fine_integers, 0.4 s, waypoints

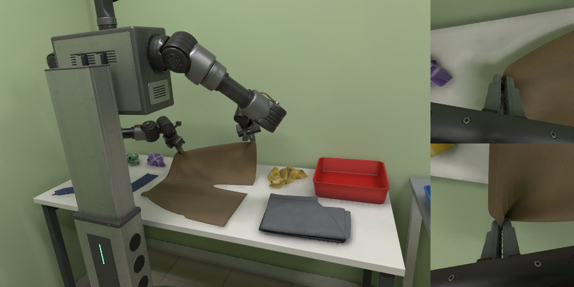R 605 -319 185, 63 1 -77, -28 93 -22, 4. L 519 67 126, 55 0 -83, -30 -93 -20, 6. Base. Camera -801 -767 636, 86 41 -30, 40 -91 -8
60487,-31859,18463,-4531,24182,-1548,430,51911,6688,12586,-28637,5384,-8598,621,0,0,0

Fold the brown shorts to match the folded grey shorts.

53356,-31953,23140,-6197,23390,-2460,571,47530,6649,15690,-27418,7351,-9142,582,-2,-2,5
